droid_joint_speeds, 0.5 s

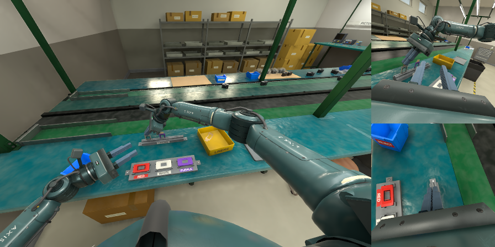R joints 75 5 -84 53 -83 52 -52, 593 97 93, 14 60 -79, 99 -3 16, 1. L joints -2 46 -17 115 -56 27 -81, 443 137 153, 55 -83 -1, -83 -55 0, 37. Torso joints 346. Base. Head -10 40. Camera 113 -15 534, 75 -14 -64, -18 -98 0

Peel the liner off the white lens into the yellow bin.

[0.23, 0.23, -0.07, 0.49, -0.17, -0.02, 0.78, 0.98, 0.00, 0.00, 0.00, 0.00, 0.00, 0.00, 0.00, 0.66, 0.000, 0.000, 0.000, 0.000, 0.00, 0.00]
